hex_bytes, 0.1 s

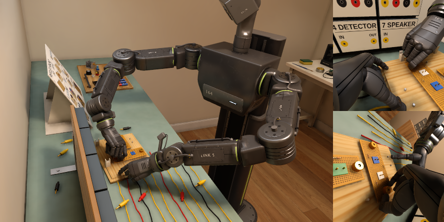R -141 655 802, -12 97 -21, 86 0 -52, 11, tips 14 23 90, 14 56 92, 5 37 62, -8 34 55, -18 33 50. L -73 654 744, -32 76 56, 88 1 48, 57, tips 13 11 103, 13 -81 106, 5 -36 62, -9 -33 56, -18 -33 51. Base. Camera 679, 4 48 88, 100 -8 0

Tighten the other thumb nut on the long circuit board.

7FE8097F8800800800DB9800800800800800800800800800800800800800800800800800800800800800525800800800800800800800800800800800800800800800800800800
